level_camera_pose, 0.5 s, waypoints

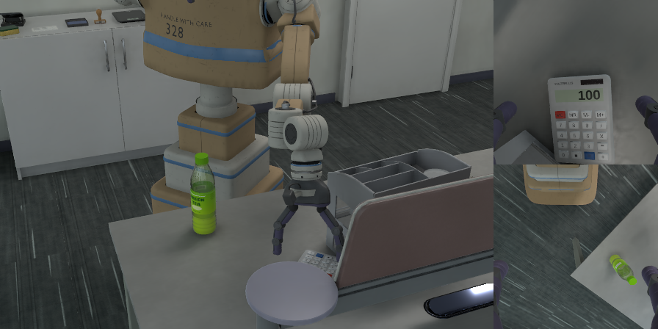R -193 312 1442, 5 100 -3, 86 -6 -51, 126, tips 0 -74 146, 0 74 147. L 119 707 967, 4 94 -33, -88 19 44, 117, tips 0 67 146, 0 -66 146. Camera 785, 0 47 88, 100 0 0
R452578610505600497586494449126t500500500i500500500 L530677492504594467412519544117t500500500i500500500

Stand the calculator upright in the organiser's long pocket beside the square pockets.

L533685491490597478409500541117t500500499
